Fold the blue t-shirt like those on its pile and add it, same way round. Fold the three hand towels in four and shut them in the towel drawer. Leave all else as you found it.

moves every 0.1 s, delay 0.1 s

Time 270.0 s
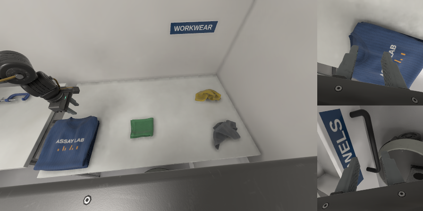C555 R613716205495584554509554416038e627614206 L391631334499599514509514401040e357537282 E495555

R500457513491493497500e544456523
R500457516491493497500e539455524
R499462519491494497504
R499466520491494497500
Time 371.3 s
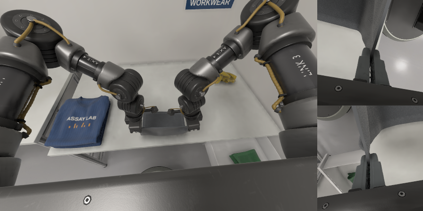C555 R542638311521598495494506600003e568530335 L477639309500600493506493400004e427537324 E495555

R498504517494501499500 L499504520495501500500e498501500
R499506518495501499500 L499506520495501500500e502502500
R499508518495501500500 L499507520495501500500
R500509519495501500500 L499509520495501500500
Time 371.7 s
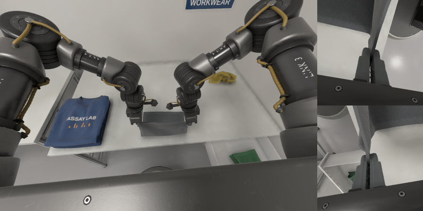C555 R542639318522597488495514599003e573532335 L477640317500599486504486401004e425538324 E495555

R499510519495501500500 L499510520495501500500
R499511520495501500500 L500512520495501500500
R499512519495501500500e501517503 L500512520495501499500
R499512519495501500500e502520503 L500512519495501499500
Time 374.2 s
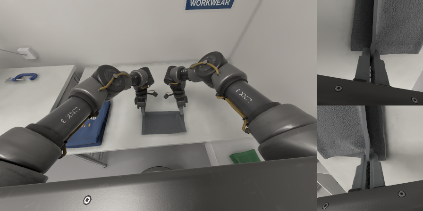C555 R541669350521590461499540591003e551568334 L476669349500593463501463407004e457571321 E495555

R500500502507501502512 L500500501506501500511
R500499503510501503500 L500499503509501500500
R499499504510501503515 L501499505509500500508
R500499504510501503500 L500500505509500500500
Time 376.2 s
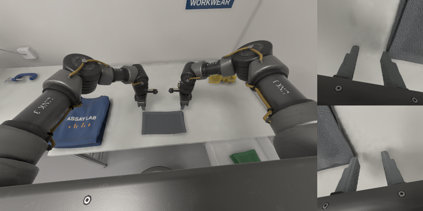C555 R542664365503600506506494600037e582557335 L476665363499600505500505400038e437561325 E495555

R501476501502508502503 L497472501
R502483500500512502500 L496475501501500498500
R501489497499516502500 L496478500501501497503
R501492494498518502500 L494480499501501497500e482482499
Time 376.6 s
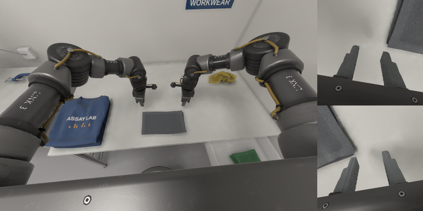C555 R543656365501600508516492598040e586553335 L475655364500600508500508400038e433556326 E495555

R501493491497518502500 L492480498501500497500
R502494489497518503500 L490479497500500497500
R503494487497519502503 L490479496500500496500
R502496484497519502500 L488480496500501497500
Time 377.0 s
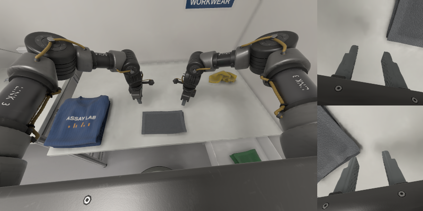C555 R543652362499600504542497591040e591552334 L472646363505599509500509400041e424547325 E495555

R502496484497519502500 L486481495501500497500
R501497484497518503500 L484480495501500497500
R501497484497518502500 L483481494500500496500
R501498485497519502500 L482481494500501496500
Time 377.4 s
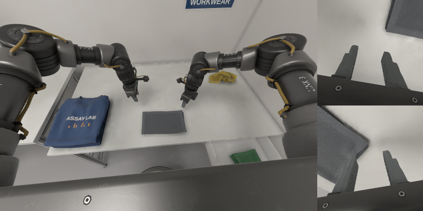C555 R544651356497600501563501578043e595553332 L466639361509599511500511401041e413542322 E495555

R501499486498519502500 L481481493500501496500
R501500487498518502500e509502497 L479482492501501497500
R500500487498517502500 L477482491501500497500
R500501488498517502500 L476482490500500497500
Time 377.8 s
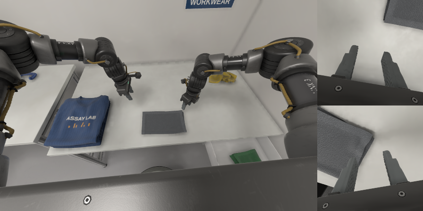C555 R544651351495600499578505563043e598554331 L460633359513599511500511401041e405539319 E495555

R499503488498517502500 L474483489500500497500
R499504489498517501500 L473483489500500497500
R498504488498517501500 L472484488501501496500e467489480
R498505488498518501500 L471484488500501496500
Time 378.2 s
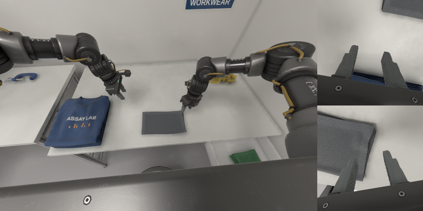C555 R544652347492600498591508541043e601557330 L449626355517598512500512401041e389535312 E495555

R498506488498518502500 L469484487500500497500
R497507488498517502500 L468484486500500497500
R497508489499517502500 L468485485501500497500
R497509489499517501500 L467486484501501496500
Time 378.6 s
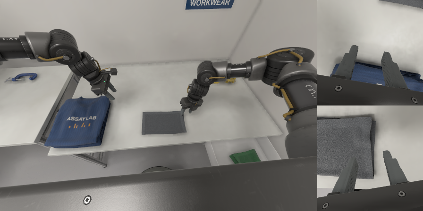C555 R543655342489599498598511519043e604561328 L438620350522597513500513401041e377532302 E495555

R497509489498516501500 L468488485
R498505494499510501500 L478492490500500498500
R499502497
hold
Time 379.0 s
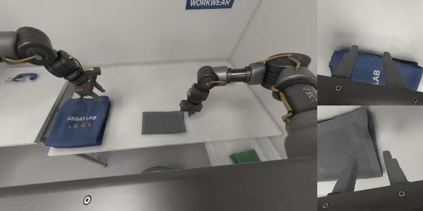C555 R542658339488599498599512502043e605564328 L428616346525596514500514401041e369532295 E495555

hold
hold
hold
R498508499
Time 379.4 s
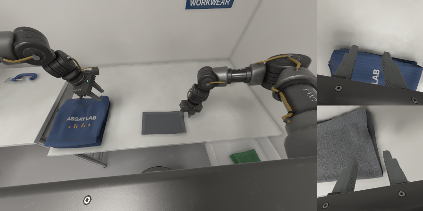C555 R542658339488599499599512502043e605564327 L428616345525596513500514401041e368532294 E495555

R497517498
R496523497500500501500
R497521498500500501503
R497519498501500501500
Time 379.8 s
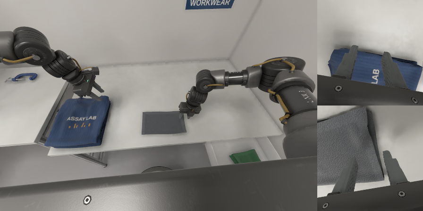C555 R541664338487599499599513502043e603569327 L428616345525596513500514401041e368532294 E495555

R498517498501500501500
R498516498
R499514498
R499512499
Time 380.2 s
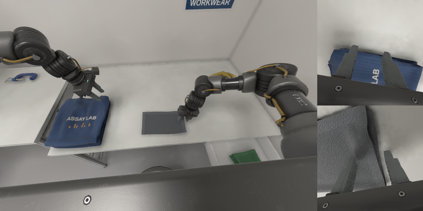C555 R541669338486599499599514502046e603573327 L428616345525596513500514401041e368532294 E495555

R499509499500500500494
R499506499
R498503500500500501489
R496503500500500502500
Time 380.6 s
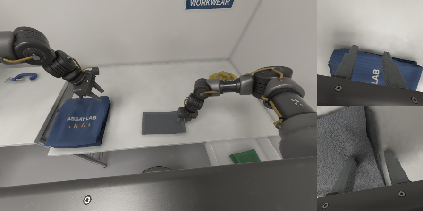C555 R540673338486599499599514502037e602575326 L428616345525596513500514401041e368532295 E495555

R495502500500500502493e498500501 L500500501
R494503500500500502500
R495503500500500502495
R494503500
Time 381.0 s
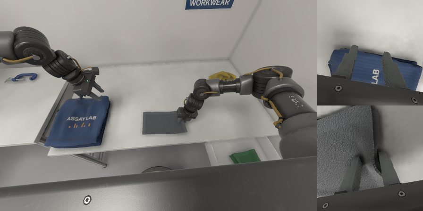C555 R539673338485599500599515502030e602575327 L428616345525596513500514401041e368532295 E495555

R495503500500500501494
R494503500
R496503500499500501494
R496503500
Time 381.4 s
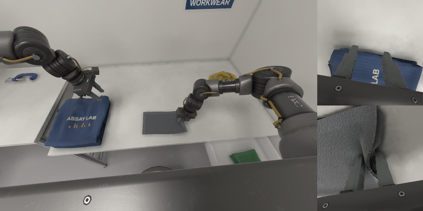C555 R537673338483599500599517502015e601575327 L428616345525596513500514401041e368532295 E495555

R497503500500500501494
R496504500
R497504500500500500494
R497504500500500500494
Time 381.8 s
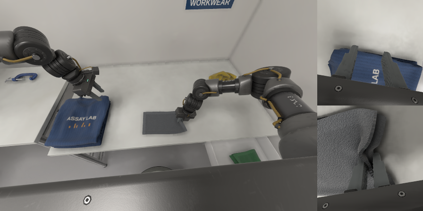C555 R536673338482598500598518502009e601575327 L428616346525596513500514401041e368532295 E495555

hold
R498504499
hold
hold
hold
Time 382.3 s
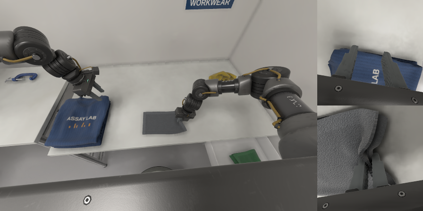C555 R535673338482598500598518502008e601576327 L428616345525596513500514401041e368532295 E495555

R496495499499500499500
R493487499
R489480500
R489478500500500499500
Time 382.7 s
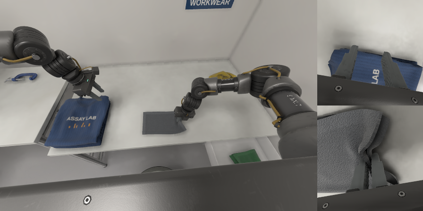C555 R533669337483598499598517502007e599573328 L428616345525596513500514401041e368532294 E495555

R488478499
R487479499500500499500
R486482499
R485482500500500499500
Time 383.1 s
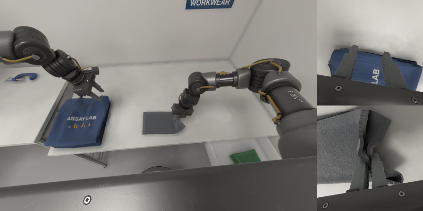C555 R528661337484599499599516502007e595569330 L428616345525596513500514401041e368532295 E495555

R485484499500500498500
R483483499
R482484500500500498500
R480485500500500498500
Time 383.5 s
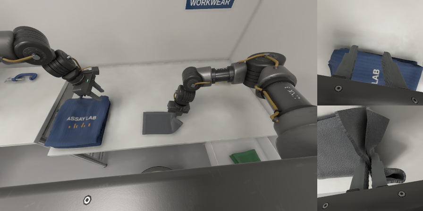C555 R522655337485599500599515502007e589565333 L428616345525596513500514401041e368532294 E495555

R479486500500500498500
R478487499500500498500e472487507
R478490499500500498500e471489506
R478494499500500498500
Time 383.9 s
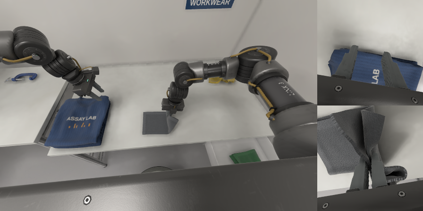C555 R514650337488599500599512502007e579561335 L428616345525596513500514401041e368532294 E495555

R480498499500500498500
R480501499500500498500
R481504499500500498500
R480506499500500498500
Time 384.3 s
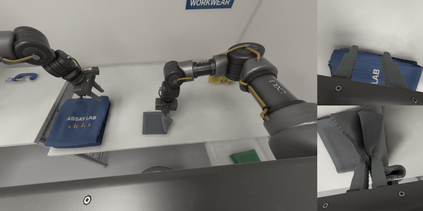C555 R507650337491600500600509502007e570561336 L428616345525596513500514401041e368532294 E495555

R481508499500500498500
R481509499500500497500
R482509499
R482509499500500498500
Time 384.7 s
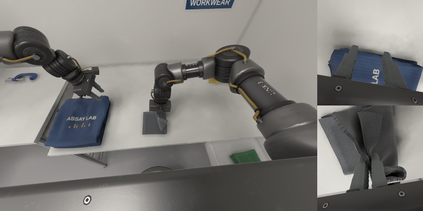C555 R500653336493600499600507502007e563562336 L428616345525596513500514401041e368532294 E495555

R483510499501500498500
R484512499
R485514499500500498500
R486515500500500498500
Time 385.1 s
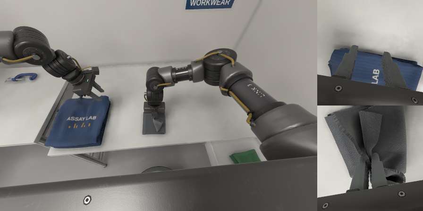C555 R494657336495600500600505502007e554565335 L428616345525596513500514401041e368532294 E495555

R486515500500500498500
R487514500501500498500
R487513499
R488512499500500499500
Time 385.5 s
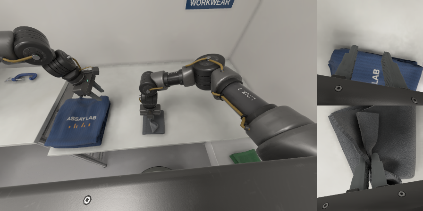C555 R489663336498600500600502502007e546569333 L428616345525596513500514401041e368532294 E495555

R489511499500500499500
R491510499500500498500
R494506499
R497503500
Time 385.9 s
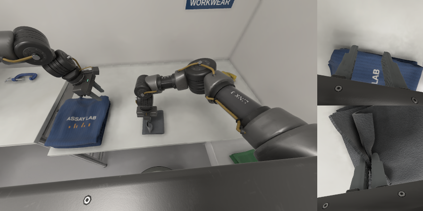C555 R485667336500600499600500502007e539572330 L428616345525596513500514401041e368532294 E495555

hold
hold
hold
R499500500500500502504
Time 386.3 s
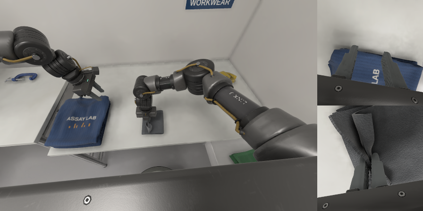C555 R484667336500600500600500502007e539572330 L428616345525596513500514401041e368532294 E495555

R497500500500500503516
R495500500500500504500
R493500500500500504525
R493500500500500504500
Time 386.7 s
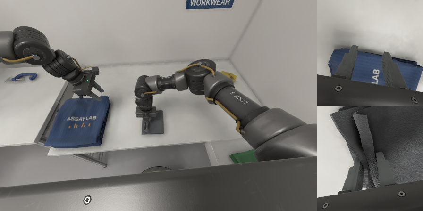C555 R483667336496600500600504502029e540572331 L428616345525596513500514401041e368532294 E495555

R492500499500500504511
R492500499500500504500
R491500499500500504500
R490500499500500504500
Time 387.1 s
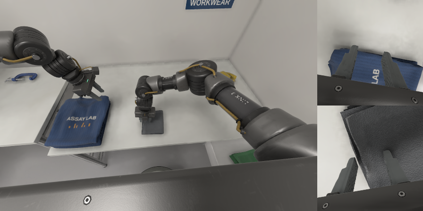C555 R480667336490600500600510502045e541573331 L428616345525596513500514401041e368532294 E495555

R488500499500500504500
R486500499500500504500
R484500499500500504500
R483500499500500504500
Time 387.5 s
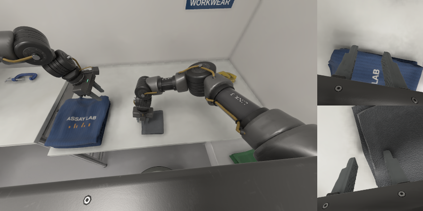C555 R475667335486599499599514502045e541574330 L428616345525596513500514401041e368532294 E495555

R483500499500500504500
R484500499500500504500
R485500499500500504500
R487500499500500504500
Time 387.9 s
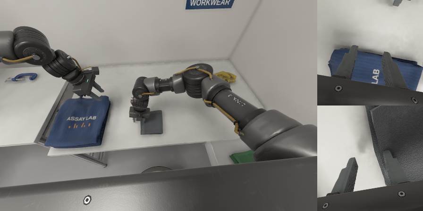C555 R468667335481598499598519502045e538576329 L428616345525596513500514401041e368532294 E495555

R490499499500500503500
R493494500500500502500
R495487500500500501503
R497478500
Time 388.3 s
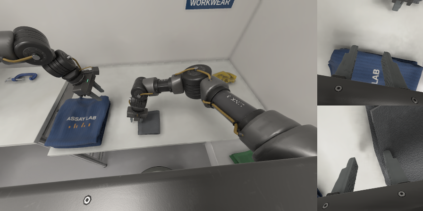C555 R466666335478598499598522502045e537576329 L428616345525596513500514401041e368532294 E495555

R498474499500500500504
R499474500
R499479500
R502487501
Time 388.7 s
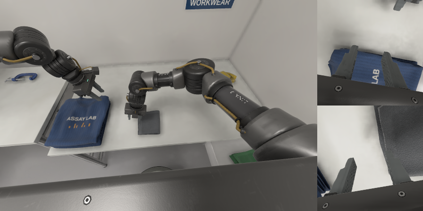C555 R465656335478597499597522502050e538570331 L428616345525596513500514401041e368532295 E495555

R506493500500500499500
R512498500500500498500
R517498501500500497503e510492504
R523498502
